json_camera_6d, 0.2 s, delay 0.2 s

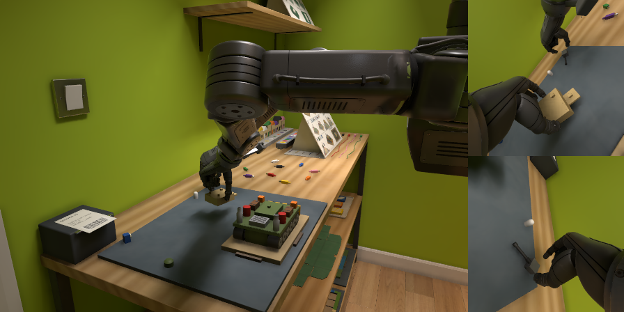R -80 74 1098, -8 82 57, -96 9 -27, 19, tips 12 17 104, 13 61 106, 6 36 62, -8 34 55, -18 34 49. L -40 103 891, 1 96 27, 72 18 -67, 30, tips 13 -10 105, 14 -69 106, 6 -37 56, -9 -34 51, -18 -34 45. Base. Camera 411, -2 -96 -27
{"right": {"position": [-0.080, 0.074, 1.098], "rotation": [0.276, 0.566, -0.777, -0.958, 0.093, -0.273], "gripper": 0.019, "thumb": [0.012, 0.017, 0.104], "index": [0.013, 0.061, 0.106], "middle": [0.006, 0.036, 0.062], "ring": [-0.008, 0.034, 0.055], "little": [-0.018, 0.034, 0.049]}, "left": {"position": [-0.040, 0.103, 0.891], "rotation": [0.697, -0.203, 0.687, 0.717, 0.178, -0.674], "gripper": 0.030, "thumb": [0.013, -0.010, 0.105], "index": [0.014, -0.069, 0.106], "middle": [0.006, -0.037, 0.056], "ring": [-0.009, -0.034, 0.051], "little": [-0.018, -0.034, 0.045]}, "base": [0.000, 0.000, 0.000]}

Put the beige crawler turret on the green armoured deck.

{"right": {"position": [-0.080, 0.074, 1.098], "rotation": [0.276, 0.567, -0.776, -0.958, 0.093, -0.272], "gripper": 0.020, "thumb": [0.012, 0.017, 0.104], "index": [0.013, 0.061, 0.106], "middle": [0.006, 0.036, 0.062], "ring": [-0.008, 0.034, 0.055], "little": [-0.018, 0.034, 0.049]}, "left": {"position": [0.059, 0.082, 0.795], "rotation": [0.509, -0.237, 0.828, 0.861, 0.119, -0.495], "gripper": 0.015, "thumb": [0.014, -0.027, 0.102], "index": [0.015, -0.051, 0.103], "middle": [0.006, -0.038, 0.053], "ring": [-0.008, -0.035, 0.048], "little": [-0.018, -0.035, 0.043]}, "base": [0.000, 0.000, 0.000]}
